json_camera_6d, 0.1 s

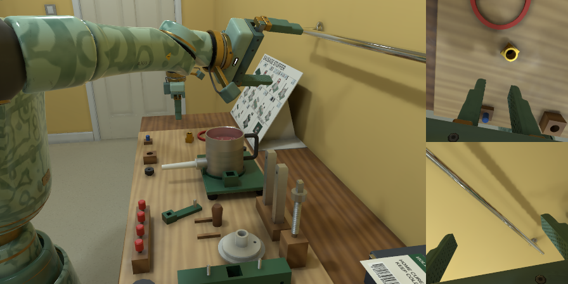R 126 -163 634, 89 -6 44, -32 61 72, 110. L -122 -97 1169, 0 92 39, 14 39 -91, 30. Base. Camera 485, -1 -92 -39
{"right": {"position": [0.126, -0.163, 0.634], "rotation": [0.314, 0.788, -0.530, -0.318, 0.613, 0.723], "gripper": 0.110}, "left": {"position": [-0.122, -0.097, 1.169], "rotation": [0.990, -0.060, 0.131, 0.144, 0.390, -0.909], "gripper": 0.030}, "base": [0.000, 0.000, 0.000]}

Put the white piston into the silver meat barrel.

{"right": {"position": [0.127, -0.131, 0.620], "rotation": [0.120, 0.675, -0.728, -0.305, 0.723, 0.620], "gripper": 0.110}, "left": {"position": [-0.122, -0.097, 1.169], "rotation": [0.990, -0.059, 0.131, 0.144, 0.390, -0.910], "gripper": 0.030}, "base": [0.000, 0.000, 0.001]}
